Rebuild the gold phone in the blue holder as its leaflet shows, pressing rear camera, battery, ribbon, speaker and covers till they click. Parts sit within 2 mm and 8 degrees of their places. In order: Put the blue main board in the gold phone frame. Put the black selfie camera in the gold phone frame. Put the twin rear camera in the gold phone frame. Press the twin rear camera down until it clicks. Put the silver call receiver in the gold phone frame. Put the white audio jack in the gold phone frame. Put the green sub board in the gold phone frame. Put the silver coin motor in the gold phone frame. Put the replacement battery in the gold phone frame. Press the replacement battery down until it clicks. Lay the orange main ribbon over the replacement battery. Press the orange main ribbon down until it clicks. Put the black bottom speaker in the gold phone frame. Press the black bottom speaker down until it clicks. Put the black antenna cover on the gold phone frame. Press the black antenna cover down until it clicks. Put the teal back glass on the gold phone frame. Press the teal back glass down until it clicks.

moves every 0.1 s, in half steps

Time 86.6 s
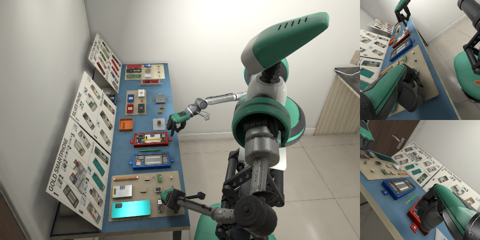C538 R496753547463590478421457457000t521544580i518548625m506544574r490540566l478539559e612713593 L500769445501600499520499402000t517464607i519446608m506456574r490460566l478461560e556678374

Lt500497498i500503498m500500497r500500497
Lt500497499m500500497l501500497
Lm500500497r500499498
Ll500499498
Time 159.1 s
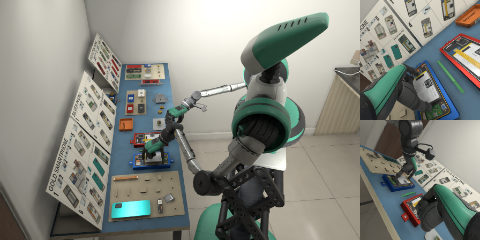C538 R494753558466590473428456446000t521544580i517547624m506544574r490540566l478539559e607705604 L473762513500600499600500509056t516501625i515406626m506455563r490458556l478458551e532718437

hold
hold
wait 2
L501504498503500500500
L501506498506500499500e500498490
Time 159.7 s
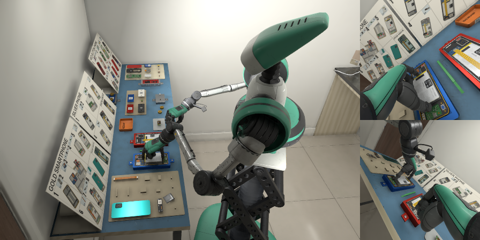C538 R494753558466590473428456446000t521544580i517547624m506544574r490540566l478539559e607705604 L473762513500600499600500509056t516501625i515406626m506455563r490458556l478458551e532719437

L500506497
L500504497503500500500
hold
hold
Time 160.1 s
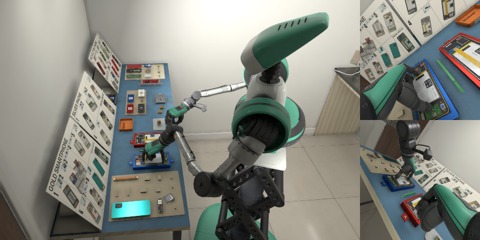C538 R494753558466590473428456446000t521544580i517547624m506544574r490540566l478539559e607705604 L473764513501600502600499509056t516501625i515406626m506455563r490458556l478458551e532718436

hold
L500500500t499493501i500507501r500499500
Lt500498500i500502500
Lt500501500i500499500r500501500
Lt500501500i500499500r500501500
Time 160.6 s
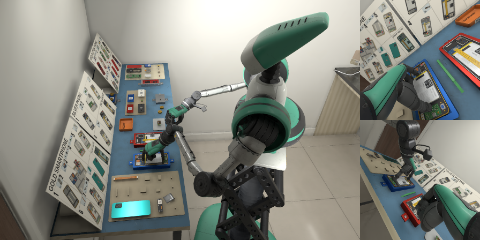C538 R494753558466590473428456446000t521544580i517547624m506544574r490540566l478539559e607705604 L473764513501600502600499510057t515502625i515405626m506455563r490458556l478458551e532718436

Lt500502500i500498500
Lt500502500i500498500
Lt500501500
Lt500501500i500498500m500501504r500501502l500501501
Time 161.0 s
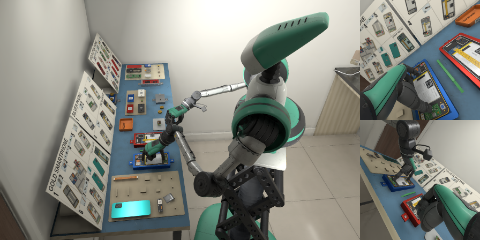C538 R494753558466590473428456446000t521544580i517547624m506544574r490540566l478539559e607705604 L473764513501600502600499509061t515505625i515402626m506455563r490458556l478458551e532718436

L498496499t500501500i500498500m500501506r500501506l501502505
L495486496500502500500t500502500m500500507r500501505l500502503
L490476490500506500500m500500506l501502505
L482480484500518500500m500500505r500500502l500500503
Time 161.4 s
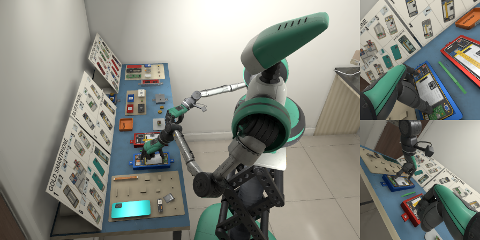C538 R494753558466590473428456446000t521544580i517547624m506544574r490540566l478539559e607705604 L471760511501600502600499506064t515507625i515400626m506456571r490460562l479461556e531718434

R500500497 L476490479500528500500t500498500i500501500m500500504r500500505l501501505
R493500487501500498500 L473496476500534500500t500493500i500506500
R485500471500502497500 L471500475500536500500t500490499i500510499
R474502445499506494500e471526478 L470500477500536500500t500490496i500510495
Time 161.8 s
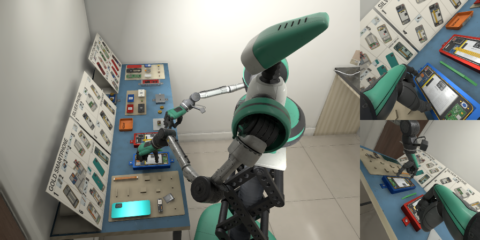C538 R492754554467591473427458447000t521544580i517547624m506544574r490540566l478539559e604706603 L465760506501600501598499480050t515498624i515409625m506456574r490460566l479461560e529714426

R464504425499508492500e460538464 L471500478500536500500t500491490i500510488
R459504416499508492500e452546448 L473502476502536501500t501488483i501511483
R457504412500508490500 L471502475502534501500i501510487
R457504409500510490500 L471500475500534500500t500489491i501510494
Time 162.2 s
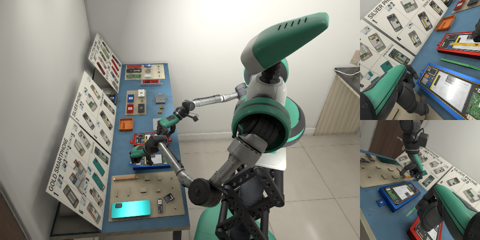C538 R483755535473593474421463452000t521544580i517547624m506544574r490540566l478539559e594715592 L459760502501600501589499455030t516485608i516423608m506456574r490460566l479461560e526709418

R457504409500510493500 L473502476500536500500t500489497i501510499
R459508416500508493500 L473502476502536501500t501490499i502512500
R464514422500506493500 L473502476500534500500t502491500i501505500
R476520446 L473500476499534502500t501494500i501504500
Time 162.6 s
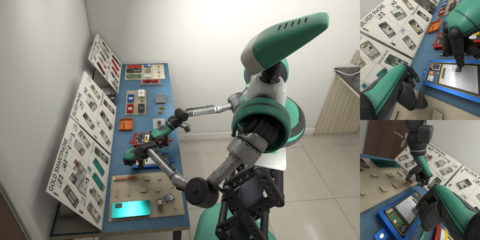C538 R476757519477594475416468456000t521544580i517547624m506544574r490540566l478539559e583722576 L454761497502600501576499435014t517474607i518434608m506456574r490460566l479461560e523704414

R488526473500502500500 L473502476499536502500t500498500i500501500
R496524492 L473502476500536500500t499505499i500505499m500500499r500500499l500500499
R500516500 L471500478500536500500t500503500i500501500m500500501r499500500
R502508501 L471500478500534500500t500499500i500501500m500500501
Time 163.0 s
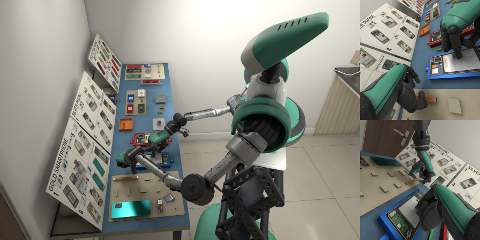C538 R474762515476594475416468456000t521544580i517547624m506544574r490540566l478539559e582723573 L448761492501600500556499417013t517474606i518437608m506456574r490460566l479461559e519700414

L473502476500534500500t500495499i500503499m500500499r500500499
L473504476499536502500t500498500i500499500m499500500r501500500
L471504478500536503500t500498500i500499500
L473504476500536500500m500500501r500500501
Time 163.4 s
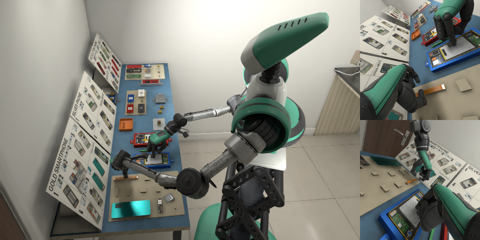C538 R474762515476594476416468456000t521544580i517547624m506544574r490540566l478539559e582723573 L441762487501600500533499406009t517471606i518437608m506456574r491460566l479461559e515698419

L476506479500532500500
L484512488499520502500
L492516494
hold
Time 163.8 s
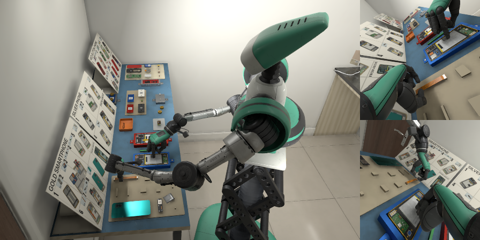C538 R474762515476594475416468456000t521544580i517547624m506544574r490540566l478539559e582723573 L438765484501600499518499402008t517469606i518436608m506456574r490460566l479461559e511696426

hold
hold
hold
hold
R500508500
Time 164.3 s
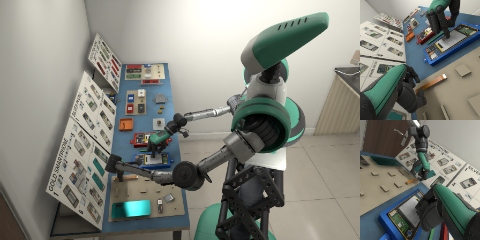C538 R474762515476594475416467456000t521544580i517547624m506544574r490540566l478539559e582723573 L438765484501600499518499402008t517469606i518436608m506456574r490460566l479461559e511696426

R500514500
R500516500
R500516500 L500500500
R502522501
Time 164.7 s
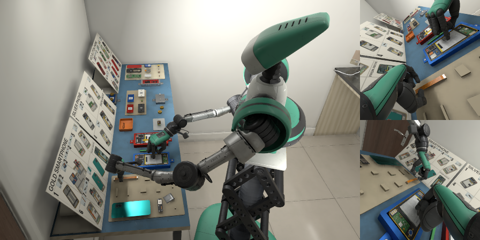C538 R474764515475594475416466457000t521544580i517546624m506544574r490540566l478539559e582723572 L438765484501600499518499402008t517469606i518436608m506456574r490460566l479461559e511696426

R502526501
R502528501
R502528501
hold
R503526502
R503516502i499503501 L497502500
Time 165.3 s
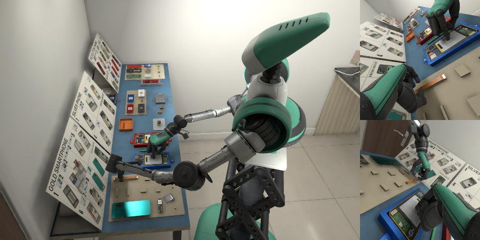C538 R473764515474593475417465457000t521544580i518546624m506544574r490540566l478539559e582723572 L438765484500600499518499402008t517469606i518436608m506456574r490460566l479461559e511696426

R502500501
R502480501i499502501
R500462500i500502501
R500470500i500499500
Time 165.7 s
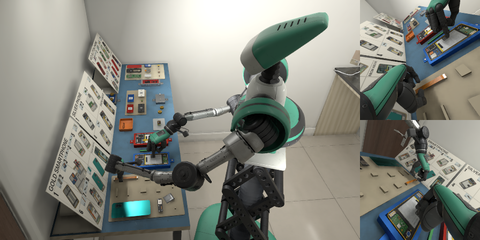C538 R474761515476594475416467456000t521544580i517549625m506544574r490540566l478539559e582723573 L437765484501600499518499402008t517469606i518436608m506456574r490460566l479461559e511697426

hold
hold
R500498500
hold
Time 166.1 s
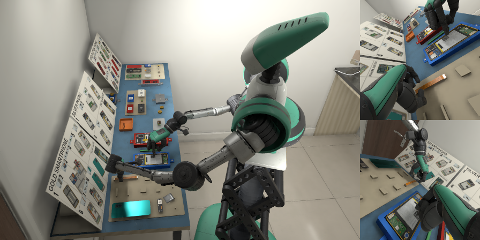C538 R474759515476594475416468456000t521544580i517547624m506544574r490540566l478539559e581723573 L438765484501600499518499402008t517469606i518436608m506456574r490460566l479461559e511697426

hold
R517496521500500503500 L499512502t500498500i500503500
R533492543501500506500 L498524503503500500500t500498499i500502499m500500499r500500499
R545492563501500508500 L498522506t500498500i500502500m499500500r499500500
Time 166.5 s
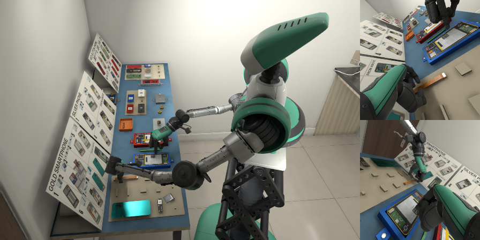C538 R477758520474594476417466456000t521544580i517547624m506544574r490540566l478539559e586722577 L437768484501600500518500402006t517468606i518438608m506456574r490460566l479461559e511697428

R552490570501502508500 L499516504500500500500t500499499i500501499m500500499r500500499
R554488574501502508500 Li500501500m500500498r500500498l500499498
R555488573503500510500 L501502498t500497500i500503500m500500501r500500501l500500501
R550488569503500510500 Lt500496501i500504501m500500501r500500501l500500501
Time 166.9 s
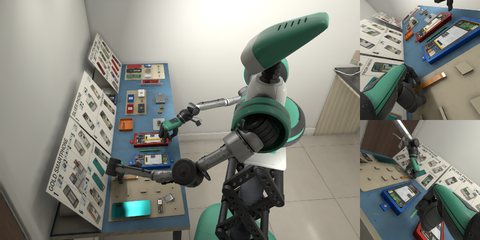C538 R488755536467592478419461457000t521544580i517547624m506544574r490540566l478539559e600717590 L437770484501600500518500402004t517467606i518439607m506457573r490460565l479461558e511697430

R544490561501500508500e553460549 Li500504501
R533494546e539466535 Li500505500
R522496530500500503500e523474525 Lt500502499i500501499
R511498516e511486516 Lt500501498i500502498m500500498r500500498l500500498
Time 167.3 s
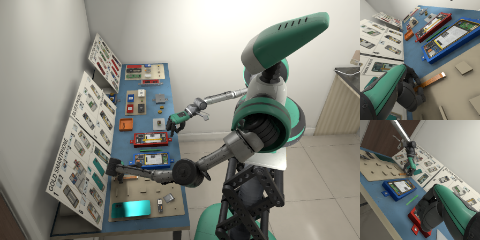C538 R496753546463590478421457457000t521544580i517547624m506544574r490540566l478539559e609709598 L437770484501600500518500402000t517464607i518443608m506457574r490460566l479461560e511697430

Re504496505 Lt501499499i501502499m500500497r500500497
Ll501500497
Li500502500m500500498r500499498l501499498
Lm500500498r500499498
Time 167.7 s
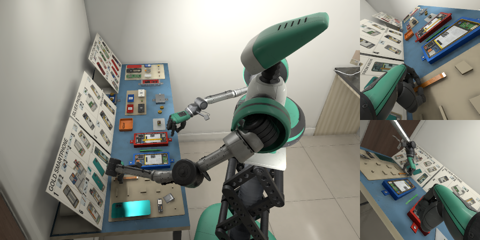C538 R496753547463590478421457457000t521544580i517547624m506544574r490540566l478539559e610709599 L437770484501600500518500402000t518465606i519444608m506457571r490459563l479460556e511697430

hold
L500498500
L502484501
L506470505e501492476
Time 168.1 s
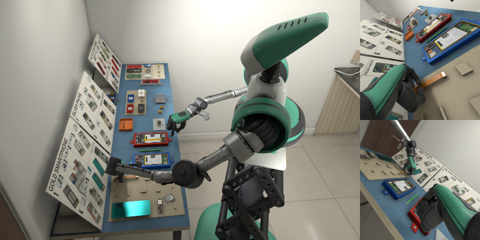C538 R496753547463590478421457457000t521544580i517547624m506544574r490540566l478539559e610709599 L437769484501600500518500402000t518465606i519444608m506457569r490459562l479460556e511697429

L532470527e508498463
L559476551500502500500
L577488564
L579494568500502500500
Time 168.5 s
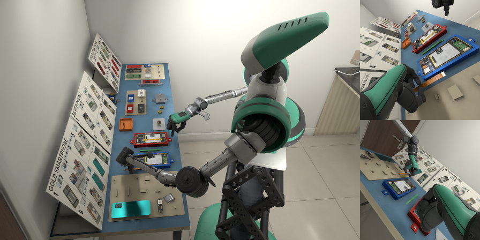C538 R496753547463590478421457457000t521544580i517547624m506544574r490540566l478539559e610709599 L448764494501600499517499401000t518465606i519444608m506457569r490459562l479460556e514698421

L579500568501502498500
L576502566501502498500
L563502553
L548504539
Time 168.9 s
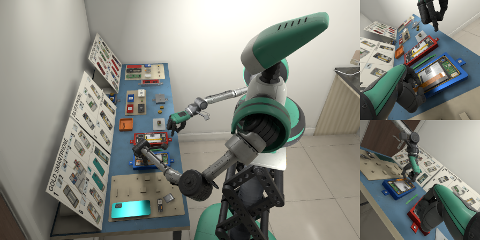C538 R496753547463590478421457457000t521544580i517547624m506544574r490540566l478539559e610709599 L465764508501600500516500401000t518465606i519444608m506457569r490459562l479460556e518702420

L526508522
L510512510500502500500
L502508501
hold
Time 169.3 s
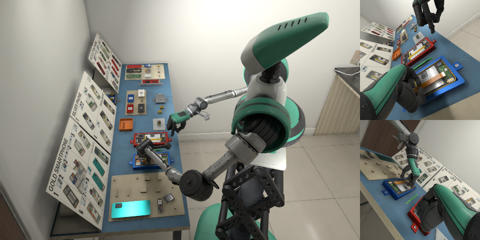C538 R496753547463590478421457457000t521544580i517547624m506544574r490540566l478539559e610709599 L467766510501600500515500401000t518465606i519444608m506457569r490459562l479460556e518703421

L500500500
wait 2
L500502500
L502506501500500503500
L502508501
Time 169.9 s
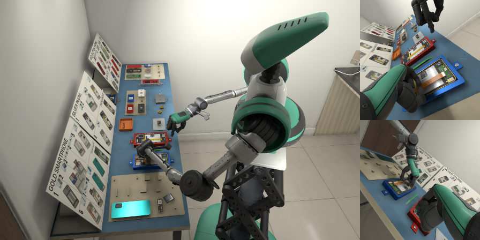C538 R496753547463590478421457457000t521544580i517547624m506544574r490540566l478539559e610709599 L468767510500600500515500401000t518465606i519444608m506457569r490459562l479460556e519703421

L502506501500500503500
L499502502
hold
hold
hold
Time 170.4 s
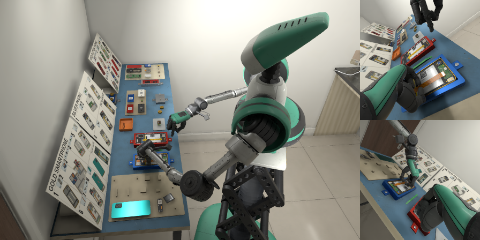C538 R496753547463590478421457457000t521544580i517547624m506544574r490540566l478539559e610709599 L467768511499600500515500401000t518465606i519444608m506457569r490459562l479460556e519704421

R495502471498500509500
R492504438497500518500
R489504416495498524500
R485504405494498528500
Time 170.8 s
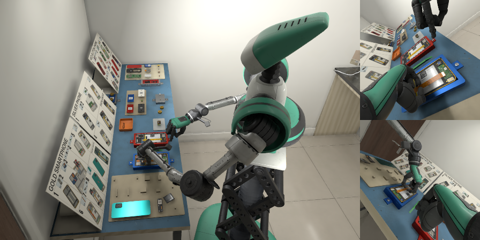C538 R495754538456586476425450457000t521544580i517547624m506544574r490540566l478539559e610715591 L467768511499600500515500401000t518465606i519444608m506457569r490459562l479460556e519704421

R481510400494498528500
R477516405495498526500
R470528431497498520500
R463540459
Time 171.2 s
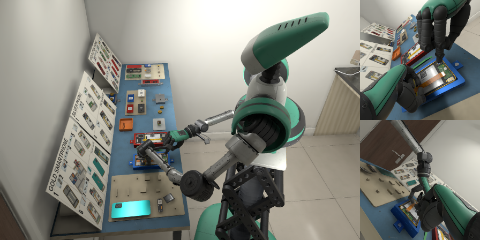C538 R488757516439574472438434459000t521544580i517547624m506544574r490540566l478539559e605723578 L468767511499600500515500401000t518465606i519444608m506457569r490459562l479460556e519704421

R468538483
R479528494499500502500
R490516500
R496510502
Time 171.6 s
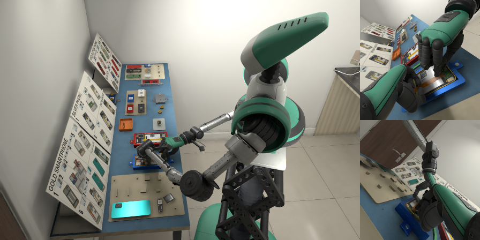C538 R483763513438573472439432459000t521544580i517547624m506544574r490540566l478539559e598724577 L467768511499600500515500401000t518465606i519444608m506457569r490459562l479460556e519704421

hold
Ri500502501
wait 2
Lt499499499i500501499
Lt501500500i500499500
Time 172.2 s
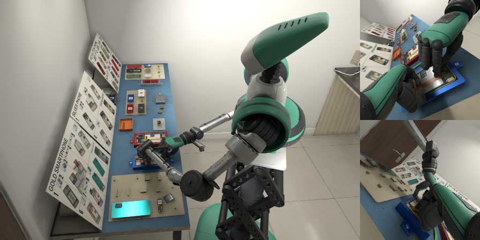C538 R483764513438573472439432459000t521544580i518548624m506544574r490540566l478539559e598724578 L467768511499600500515500401000t518465606i519444608m506457569r490459562l479460556e519704421

Ri499501500 Lt500501500
Lt500502500i500498500
Ri499500500 Lt500504501i499497500
Lt500504502i499497500
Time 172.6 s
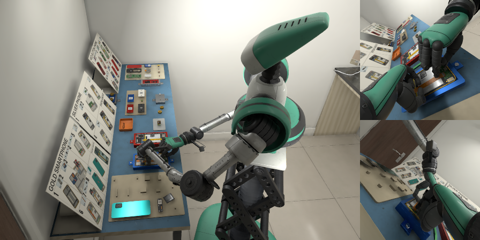C538 R483764513438573472439432459000t521544580i517548624m506544574r490540566l478539559e598724578 L468768511499600500515500401002t517466606i519442608m506457569r490459562l479460556e519704421

Lt500505501i499494500m500500502r500500502l500500501
Ri500501500 Lt500502500l500500502
Lt500500499i500497500m500500502r500500502l500501502
Lm500500502r500500502l500501502
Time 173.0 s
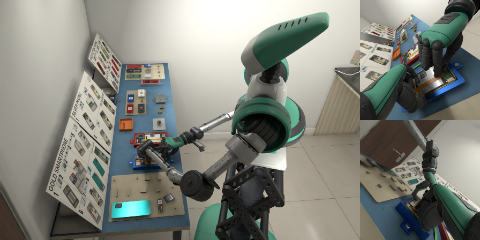C538 R483764513438573472439432459000t521544580i517547624m506544574r490540566l478539559e598724578 L468767511499600500515500401009t517470607i518436608m506457571r490459564l479460558e519704421

Ri499503501 L501492496m500500502
L504478488m500500502l500500501
L507476475500492500500t500505500i499496499m500500502
L509484462500478500500
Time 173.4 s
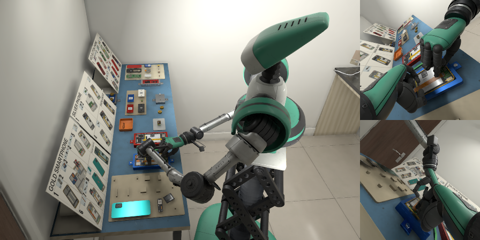C538 R483764514438573472439432459000t521544580i517549625m506544574r490540566l478539559e598724578 L468764508498600500517500402009t517470607i518435608m506457574r490459565l479461559e519703418

R498498499501500498500 L511494453500470500500r500501501
R497490500500500497500 L512496451500466500500i500499500e523488447
R491484498500500490500 L512498451500464497500
R482484497503500477500i500499500 L513500454500464497500
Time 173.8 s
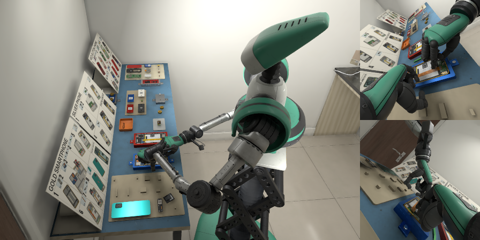C538 R482763513441575472437435459000t521544580i517550625m506544574r490540566l478539559e598724577 L471763498499600499541500409015t518474607i517432607m506457574r490460566l478461559e525700406

R477488497504500468500 L513500454500464500500
R474490498504500465500 L513500454500466500500
R472492496502500464500i500499500e459510461 L511500453501466498500
R471496498504500462500 L513500454501464498500
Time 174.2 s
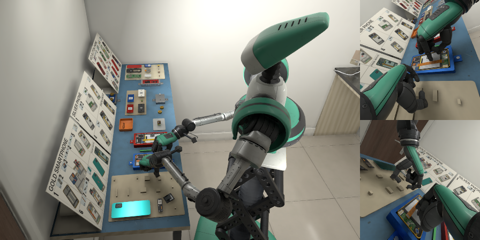C538 R478761513462588473423454457000t521544580i517549625m506544574r490540566l478539559e592726569 L473763487499600500564500423015t518474607i517432607m506457574r490460566l479461559e532699398

R476498499505500471500 L513500454498464499500
R483500499503500482500 L513498454498464499500
R493502500502500491500 L513500454500464500500
R497502500 L514500453500464500500
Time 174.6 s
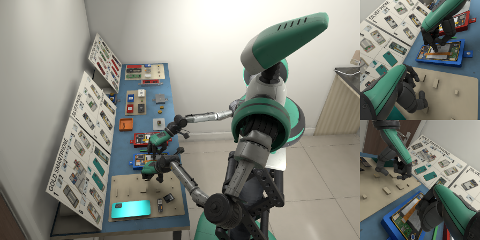C538 R474762513476594475416467456000t521544580i517547624m506544574r490540566l478539559e584726566 L476763477500600500582500443015t518474607i517432607m506457574r490460566l479461559e539698391

L514500453500464500500
L511500453498466499500
L513500454498466499500
L513500454500464500500
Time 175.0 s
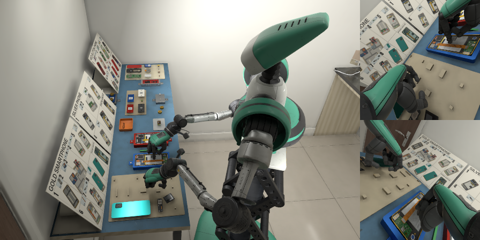C538 R474762513476594476416467456000t521544580i517547624m506544574r490540566l478539559e584726566 L479762467500600500594500467015t518474607i517432607m506457574r490460566l479461559e544696387

L513500454500464500500
L513500454498464499500
L513500454500464497500
L511500453500464497500e508482486
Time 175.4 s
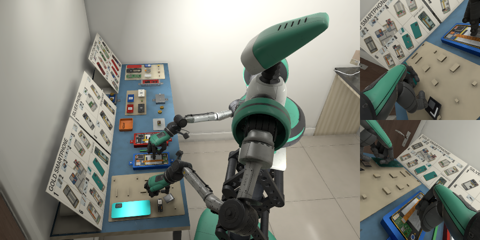C538 R474762513476594476416467456000t521544580i517547624m506544574r490540566l478539559e584726566 L482762457501600500600499494015t518474607i517432607m506457574r490460566l479461559e548694383

L511504453498468499500
L511506456500472500500
L511510466500480500500
L506514482
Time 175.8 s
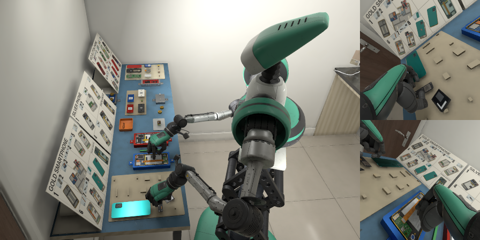C538 R474762513476594476416467456000t521544580i517547624m506544574r490540566l478539559e584726566 L484764448501600501599499515015t518474607i517432607m506457574r490460566l479461559e550690380

L500512493
hold
hold
L502500501
hold
